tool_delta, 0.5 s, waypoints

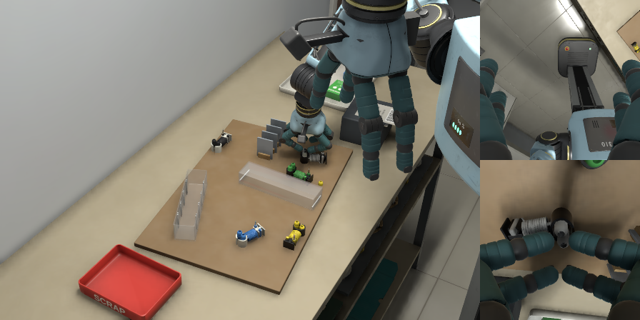R 166 1004 1334, 4 99 16, -97 0 25, 10, tips 18 -12 107, 19 15 107, -19 9 108, -19 -9 107. L 125 406 580, 0 100 0, -32 0 95, 112, tips 19 66 131, 19 -66 131, -19 -66 131, -19 66 131. Base. Camera 1040, 0 61 79, 100 0 0

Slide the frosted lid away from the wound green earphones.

R495499471500500500507t500496502i500503502m500507501r500493501 L499499500500500500500 B500500500
